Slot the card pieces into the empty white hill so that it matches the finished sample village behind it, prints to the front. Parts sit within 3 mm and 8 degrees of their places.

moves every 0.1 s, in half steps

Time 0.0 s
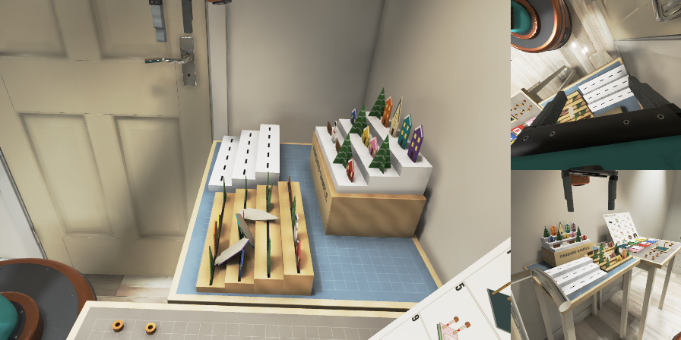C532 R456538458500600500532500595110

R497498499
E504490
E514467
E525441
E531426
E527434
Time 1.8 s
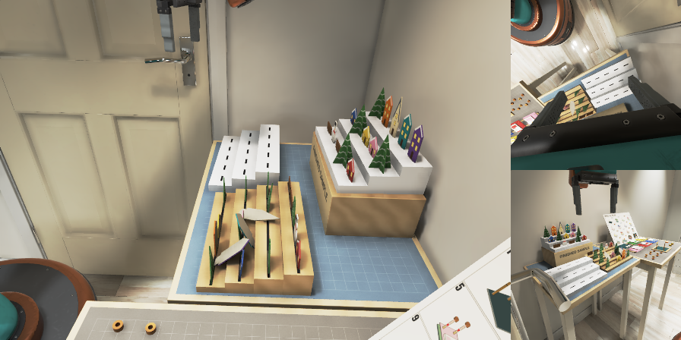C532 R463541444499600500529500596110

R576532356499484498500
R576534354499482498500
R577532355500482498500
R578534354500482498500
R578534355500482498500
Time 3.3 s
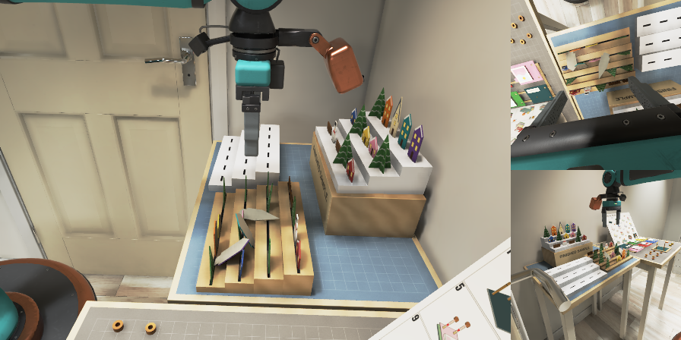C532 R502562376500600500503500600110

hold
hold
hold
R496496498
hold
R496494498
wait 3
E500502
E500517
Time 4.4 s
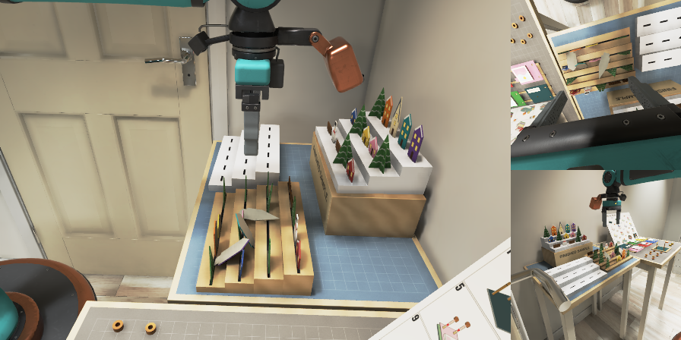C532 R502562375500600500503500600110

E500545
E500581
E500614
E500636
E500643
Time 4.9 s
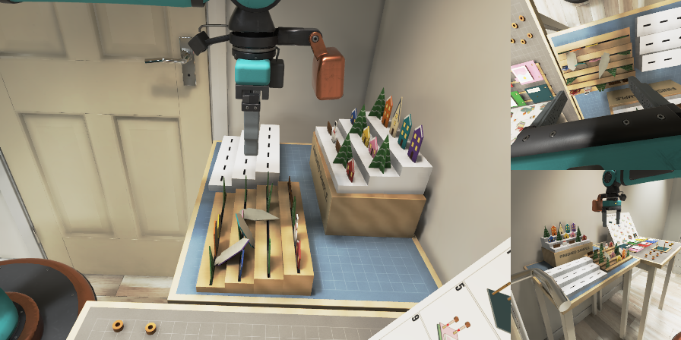C532 R502562375500600500503500600110

E500634
E500610
E500574
hold
hold
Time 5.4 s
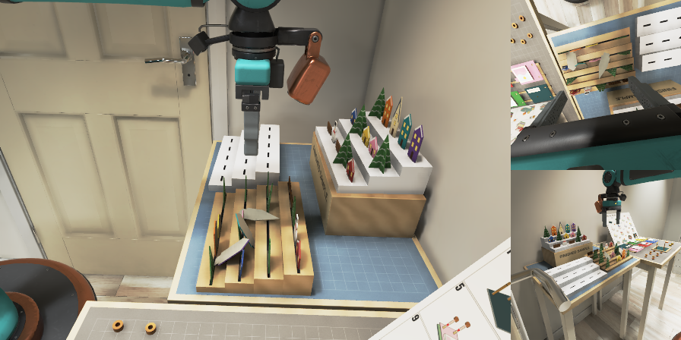C532 R502562375500600500503500600110

hold
hold
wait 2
R492516488500522500460
R485536476500546500460
R480552467502576500460
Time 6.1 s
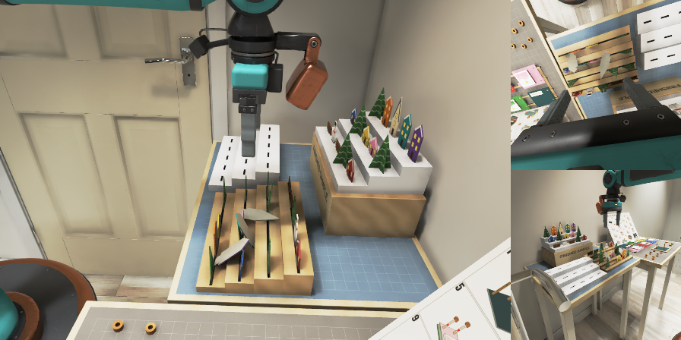C532 R501564374500600500512500599085

R479556462502596500460
R479556464500608500460
R480558467500614500470
R482560471498616501500
R485562473500614500500
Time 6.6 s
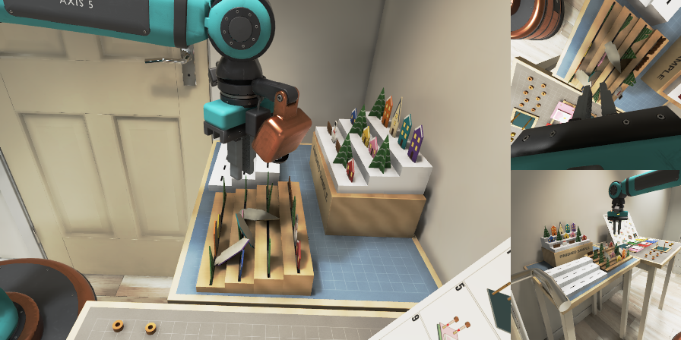C532 R497577367500600500577500564016

R487564479500606500500
R488562484500594500500
R491552490500570500500
R495538495500546500500
R496520498500524500500
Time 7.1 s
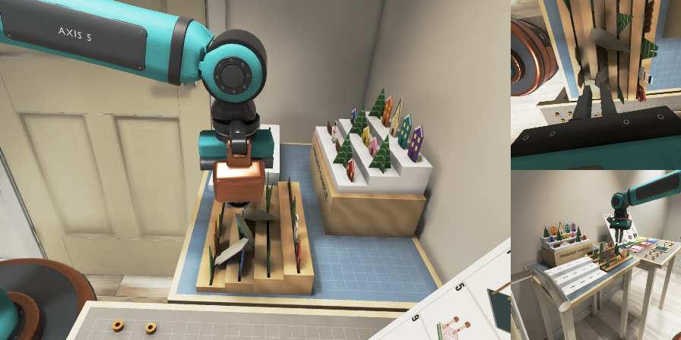C532 R495588364500600500600500509016

hold
R498500498
hold
hold
hold
R498514500
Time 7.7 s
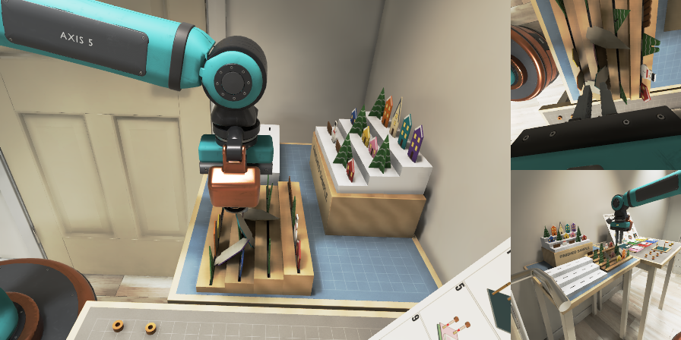C532 R495590364500600500600500502016

R498528500
R498532500500502500500
R500522500
R506508500
R514502500
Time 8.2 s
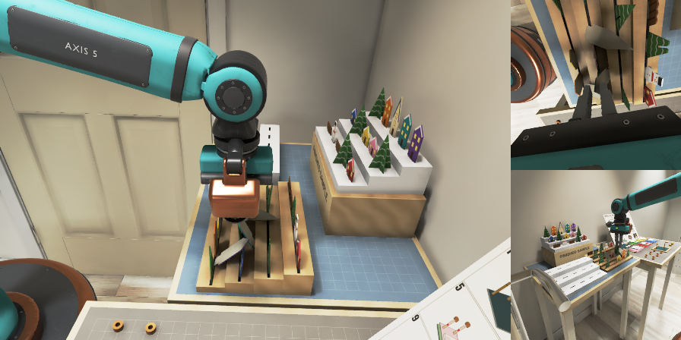C532 R496595364500600500600500501016

R526500500
R532498500
R534498500
R528498500
R518498498
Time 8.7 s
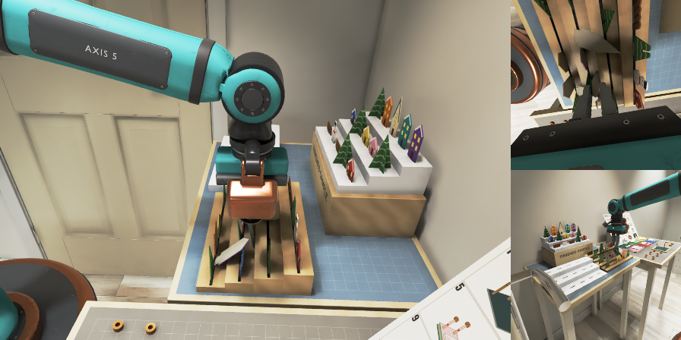C532 R502596364500600500600500501016

R508496498
hold
hold
R498498500500500500485
hold
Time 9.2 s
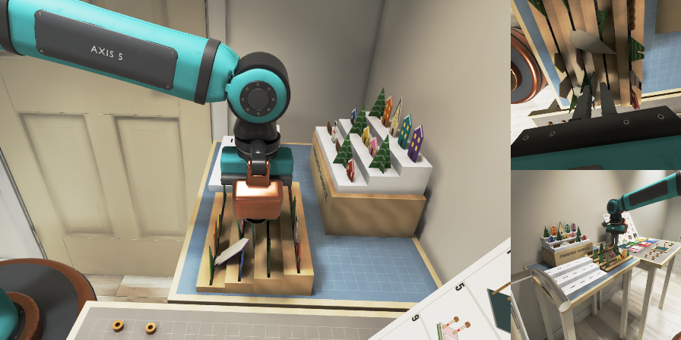C532 R503596364500600500600500501010

hold
hold
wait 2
R498472500
R498444504
R500414526
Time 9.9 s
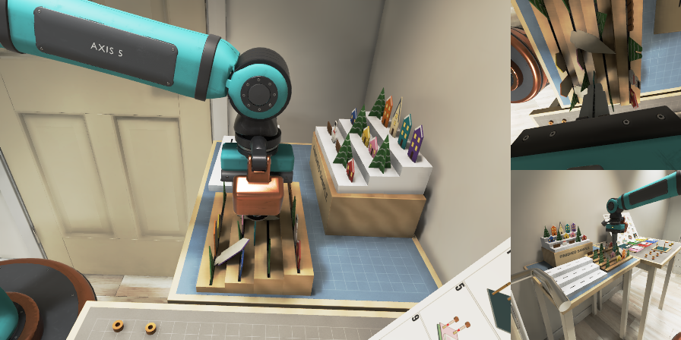C532 R503593364500600500600500501001

R504404556
R509418596500502500500
R513440628
R515464648500504500500
R516478656500504500500
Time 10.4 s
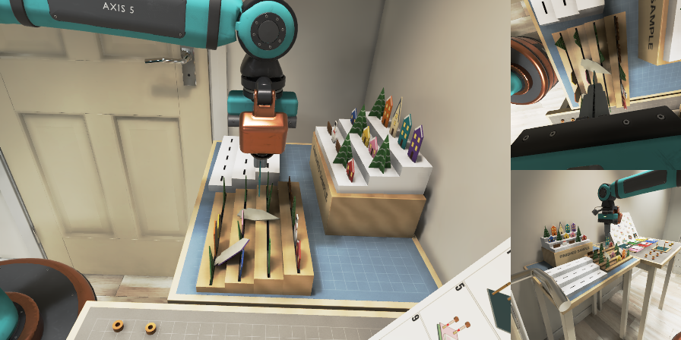C532 R506577383500600500600500500001

R517486658502506500500
R516492658
R517496658502504500500
R514502656502504500500
R515516646
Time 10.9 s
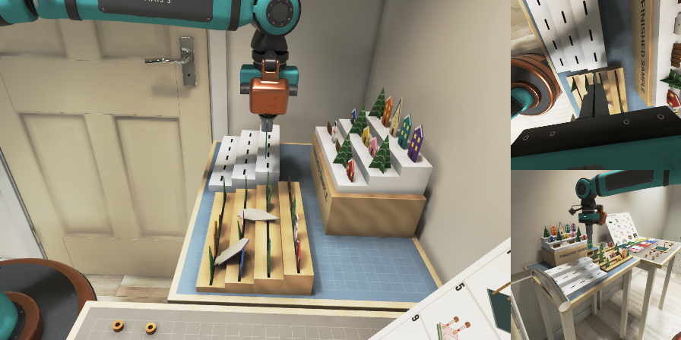C532 R509576416500600499600500496001

R513530628502504500500
R508540590
R504540552
R499528520
R498512506
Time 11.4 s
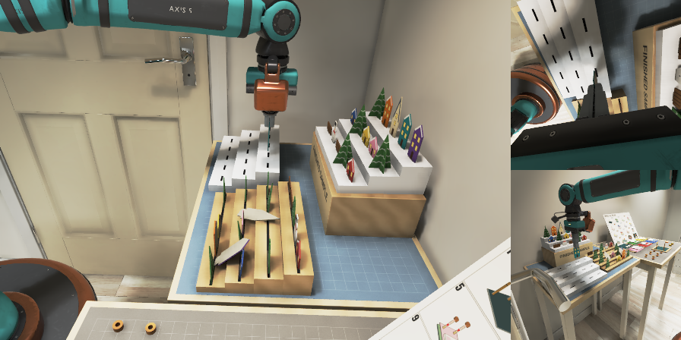C532 R512583434500600500600500494001

hold
hold
hold
R498508498
R500516498
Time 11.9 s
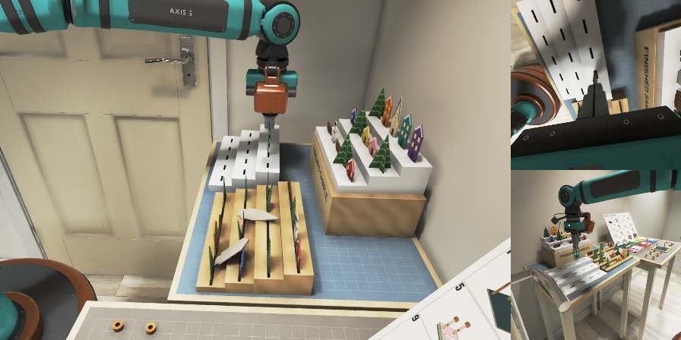C532 R512584435500600500600500495001

R500524498
R500524500
R498520500
R496516500
hold
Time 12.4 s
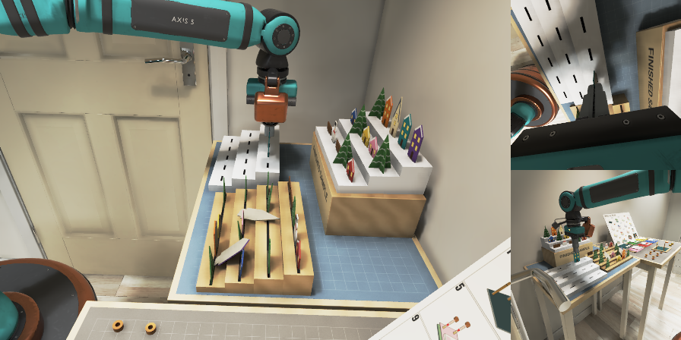C532 R512589435500600500600500494001

hold
R498498498
hold
hold
R498498498500500500515
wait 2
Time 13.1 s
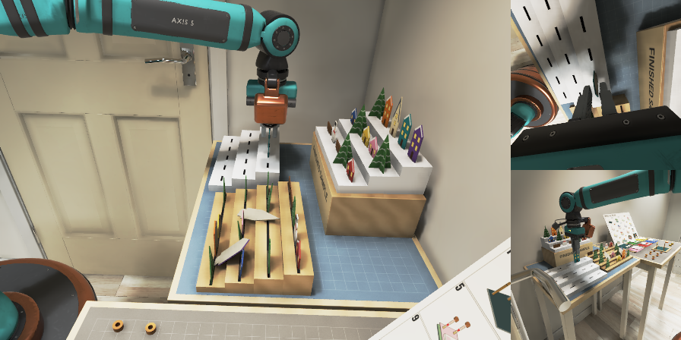C532 R512590435500600500600500494016

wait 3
R498474500
R498452496
R501436484
R508440466
R520468431500498500500
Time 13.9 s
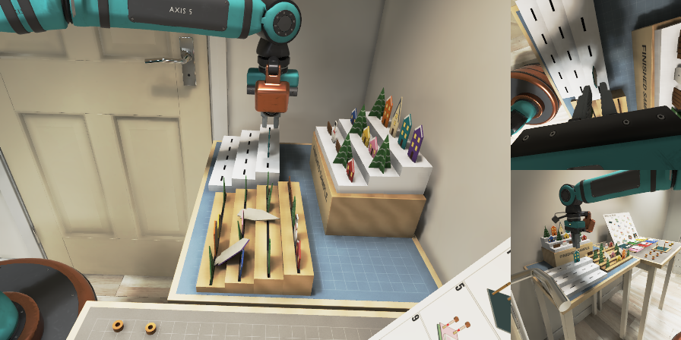C532 R512582433500600500600500495016

R531498398
R537528374500496500500
R538544368500496500500
R535560382
R527568403498496498500
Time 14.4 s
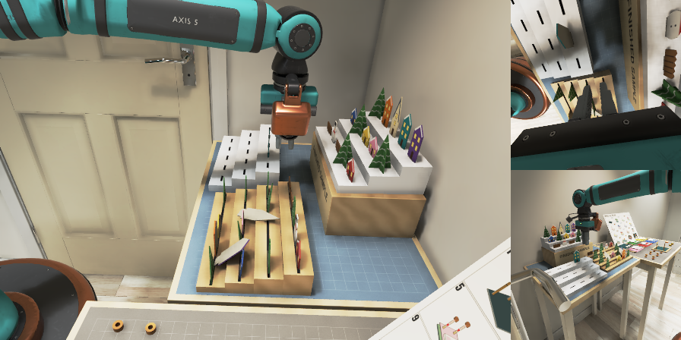C532 R520587410499600501600501497016

R518566435
R509550466
R502530486
hold
R496502498500500500500
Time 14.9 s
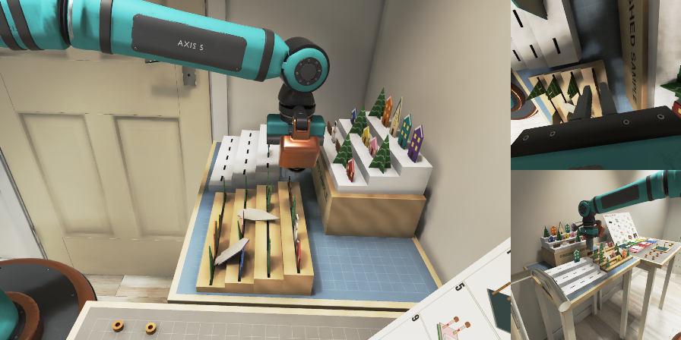C532 R523597401500600500600500498016

hold
hold
hold
R498512500
R498526498
R498534498
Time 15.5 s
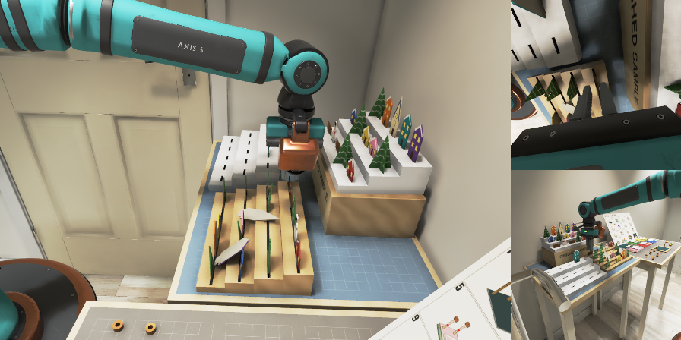C532 R522599401500600500600500498016

R500530498
hold
R498508500
hold
R496498500500500500484
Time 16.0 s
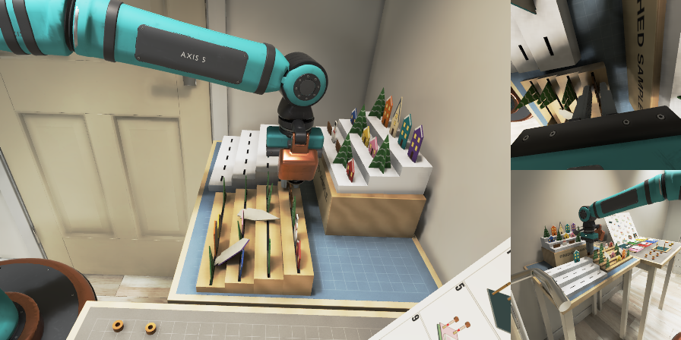C532 R523603401500600500600500498016

R498496498
hold
R498496498
hold
hold
R498480500
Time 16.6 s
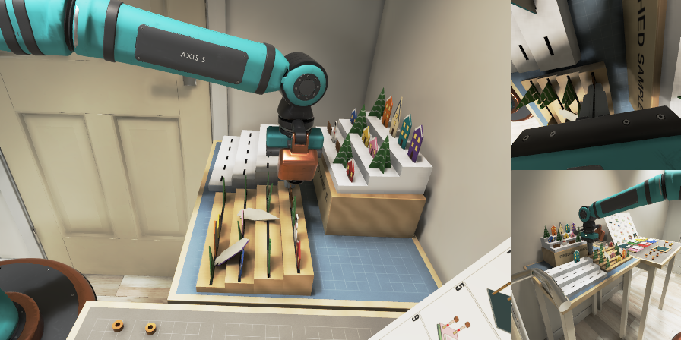C532 R522603401500600500600500498001

R498456500
R498414500
R496380500
R492364510
R483374528
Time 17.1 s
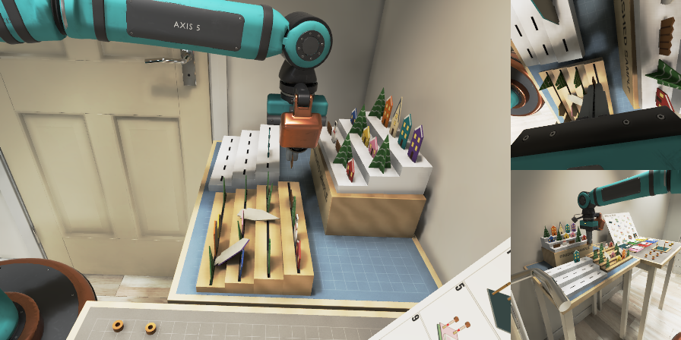C532 R522584402500600500600500498001

R465414567
R446460605500502500500
R430502633
R425528644
R424544646502502500500
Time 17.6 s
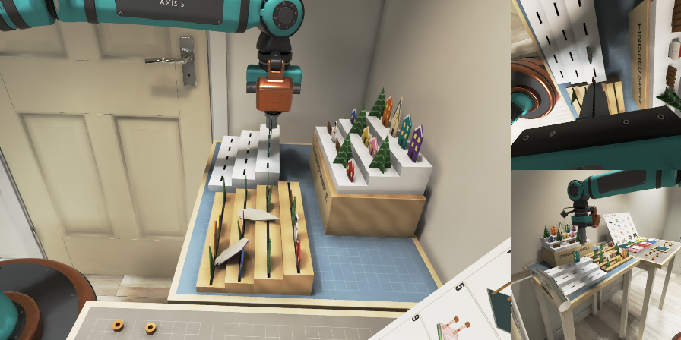C532 R511579425500600499600500497001

R426550644
R426552646502502500500
R425552645
R425554645500502500500
R427560641
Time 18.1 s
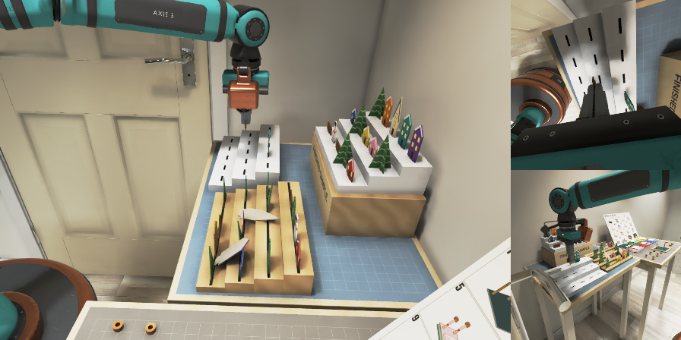C532 R496590456500600499600500496001

R433568631502502500500
R441578613502502500500
R457572578
R474562545
R489536519
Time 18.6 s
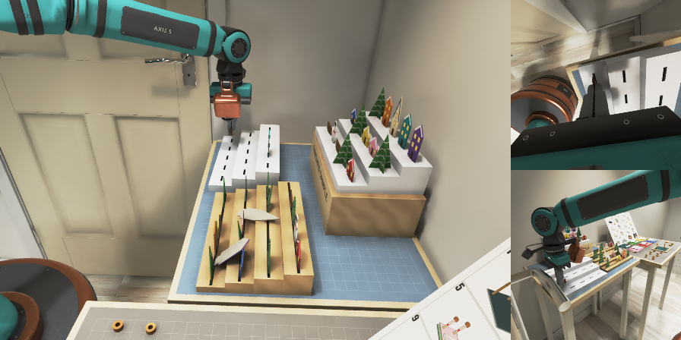C532 R486605475501600500600499495001

hold
R498502500
hold
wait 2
R498506500
R498516500
